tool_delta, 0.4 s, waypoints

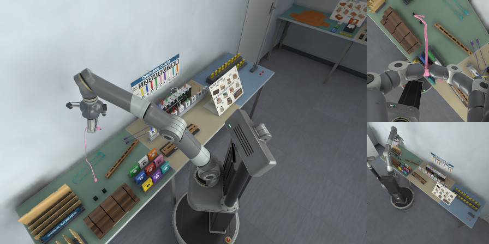R -442 813 660, -20 98 -5, -11 3 99, 5, tips 0 -17 158, 30 102 174, 0 11 160, -30 95 176. Base. Camera 1442, 0 76 65, 100 0 0

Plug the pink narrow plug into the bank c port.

R416585443503525498495t500510494i500500500m500485491r500500500 B500500500
